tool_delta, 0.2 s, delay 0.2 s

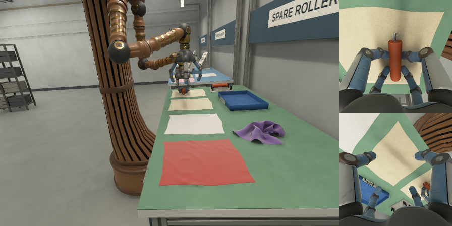R 92 190 1132, 0 100 0, 7 0 100, 142, tips 0 -81 179, 81 0 179, 0 81 179, -81 0 179. L 93 342 1459, 0 100 0, -75 0 -66, 47, tips 0 33 176, 34 0 177, 0 -34 177, -33 1 176. Base. Camera 1186, -2 34 94, 100 7 0

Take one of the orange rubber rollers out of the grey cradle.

R500500500500500500499t500500500i500500500m500500500r500500500 L499499503500500501485t500488494i486510493m491511495r514495494 B500500500
